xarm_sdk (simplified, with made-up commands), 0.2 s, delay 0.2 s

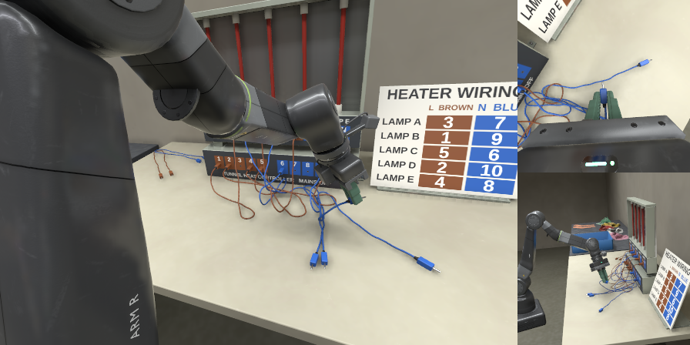R 517 -334 118, 13 -41 -90, -95 -31 0, 12. Base. Camera 45 -176 430, 89 8 -45, 5 -99 -9
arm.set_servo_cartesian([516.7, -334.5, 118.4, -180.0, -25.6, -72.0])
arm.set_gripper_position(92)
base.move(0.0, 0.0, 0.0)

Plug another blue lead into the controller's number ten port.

arm.set_servo_cartesian([574.7, -306.6, 113.2, -179.8, -25.9, -37.5])
arm.set_gripper_position(0)
base.move(0.1, 0.0, 0.0)
